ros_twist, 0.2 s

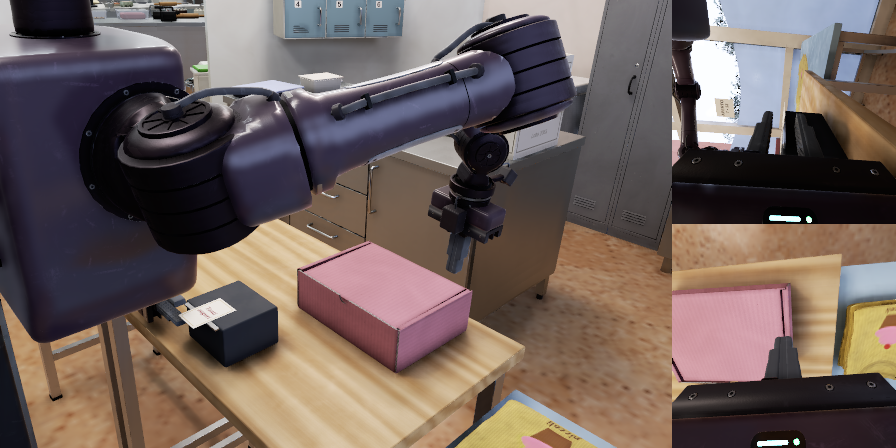R 575 -141 158, 0 9 -100, 1 -100 -9, 0. L 217 146 76, 0 -100 0, 0 0 -100, 27. Base. Camera -135 -614 603, 62 67 -41, 74 -67 3

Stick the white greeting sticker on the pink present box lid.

right_twist: {linear: {x: 0.000, y: 0.000, z: 0.000}, angular: {x: 0.00, y: 0.00, z: 0.00}}
right_gripper: {position: 0.001}
left_twist: {linear: {x: -0.001, y: -0.079, z: -0.002}, angular: {x: 0.00, y: 0.00, z: 0.00}}
left_gripper: {position: 0.027}
cmd_vel: {linear: {x: 0.000, y: 0.000}, angular: {z: 0.00}}
